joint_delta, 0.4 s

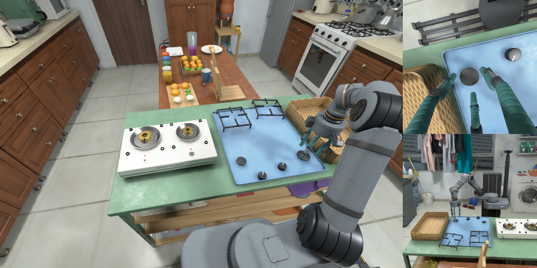R joints 87 -50 34 86 -19 71 -87, 396 -402 52, 0 0 -100, -50 86 0, 71. Torso joints 654. Base. Head -10 47. Camera 19 155 667, 67 -12 -73, -17 -98 0

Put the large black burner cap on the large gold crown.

R496504511496499496509500 B500500500
